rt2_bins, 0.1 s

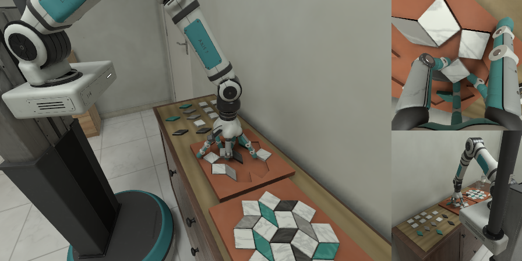R 598 -63 843, 0 0 -100, 10 99 0, 47, tips 0 -33 147, 103 -33 138, 19 25 147, -18 25 146, -98 -32 141. Base. Camera 486 -600 1315, 0 82 -57, 100 -4 -6

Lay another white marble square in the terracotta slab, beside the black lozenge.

0 128 128 128 128 128 128 203 128 128 128 128 128 128 128 128 128 127 129 128 127 128 128 128 128 128
